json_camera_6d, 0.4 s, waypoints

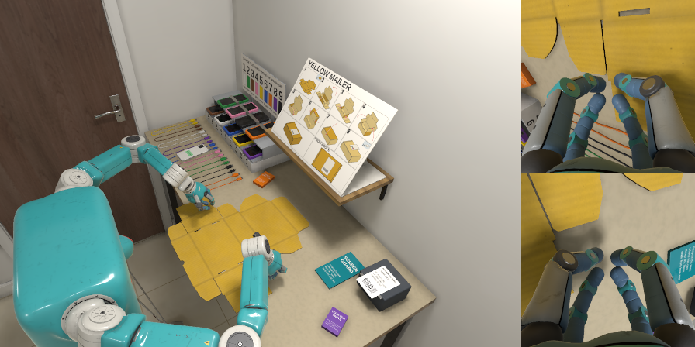R 53 320 1161, 31 49 82, 88 18 -44, 15, tips 0 -16 125, 13 0 123, 0 13 123, -15 0 124. L -209 120 1396, 46 53 72, -26 85 -46, 17, tips 0 17 125, 12 0 123, 0 -13 123, -15 0 124. Base. Camera 1900, 0 -76 -65
{"right": {"position": [0.053, 0.320, 1.161], "rotation": [0.361, -0.856, 0.371, 0.879, 0.179, -0.442], "gripper": 0.015, "thumb": [0.000, -0.016, 0.125], "index": [0.013, 0.000, 0.123], "middle": [0.000, 0.013, 0.123], "ring": [-0.015, 0.000, 0.124]}, "left": {"position": [-0.209, 0.120, 1.396], "rotation": [0.851, -0.021, -0.525, -0.261, 0.850, -0.457], "gripper": 0.017, "thumb": [0.000, 0.017, 0.125], "index": [0.012, 0.000, 0.123], "middle": [0.000, -0.013, 0.123], "ring": [-0.015, 0.000, 0.124]}, "base": [0.000, 0.000, 0.000]}

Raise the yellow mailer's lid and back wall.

{"right": {"position": [0.070, 0.310, 1.167], "rotation": [0.712, -0.666, 0.221, 0.701, 0.657, -0.279], "gripper": 0.013, "thumb": [0.000, -0.014, 0.123], "index": [0.013, 0.000, 0.123], "middle": [0.000, 0.013, 0.123], "ring": [-0.013, 0.000, 0.123]}, "left": {"position": [-0.217, 0.153, 1.362], "rotation": [0.763, 0.065, -0.643, -0.413, 0.815, -0.407], "gripper": 0.013, "thumb": [0.000, 0.013, 0.123], "index": [0.013, 0.000, 0.123], "middle": [0.000, -0.013, 0.123], "ring": [-0.013, 0.000, 0.123]}, "base": [0.000, 0.000, 0.000]}
